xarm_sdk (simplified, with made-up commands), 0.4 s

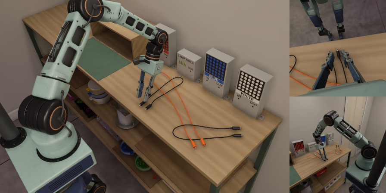R 465 94 54, -43 -5 -90, -12 99 0, 30. Base. Camera -42 -630 876, 42 59 -69, 76 -64 -8
arm.set_servo_cartesian([465.4, 93.5, 54.2, 179.7, -25.3, -173.0])
arm.set_gripper_position(187)
base.move(0.0, 0.0, 0.0)

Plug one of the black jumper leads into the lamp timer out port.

arm.set_servo_cartesian([464.2, 93.6, 26.0, 179.7, -25.3, -173.0])
base.move(-0.1, 0.2, 0.0)
